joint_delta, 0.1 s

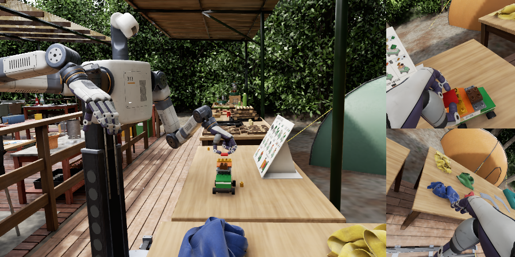R joints 82 115 -71 131 -92 61 -160, 360 -451 356, 0 0 -100, 100 0 0, 96, tips 15 -12 123, 21 106 124, 4 106 125, -13 107 122, -28 104 102. L joints 4 21 -20 128 8 -84 56, 478 149 149, 12 -33 -94, -94 -33 0, 16, tips 16 -25 108, 17 -66 109, 6 -45 63, -10 -43 56, -22 -42 51. Torso joints 728. Base. Camera 967 -1036 468, -47 87 -15, 88 47 -4

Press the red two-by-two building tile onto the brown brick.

R500500500500500499500500 L503497497495502504497485t501489495i502513494m500500500r500500500l500500500 B500500500
